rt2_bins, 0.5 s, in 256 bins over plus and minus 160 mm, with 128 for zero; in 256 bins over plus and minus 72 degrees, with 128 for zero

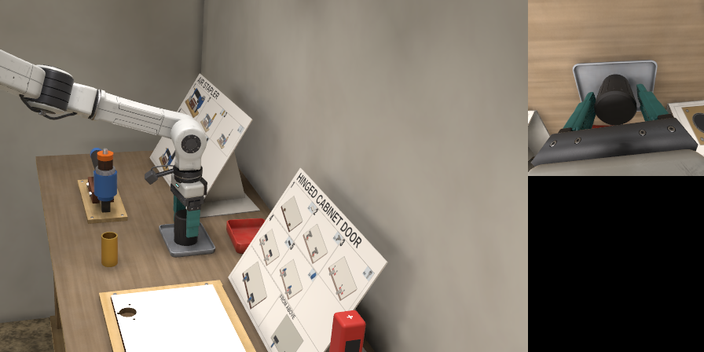R 893 89 47, 0 0 -100, 0 100 0, 72. Base. Camera 243 -1468 909, 44 81 -39, 89 -45 7

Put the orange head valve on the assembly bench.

0 128 128 169 128 128 81 61 128 128 128
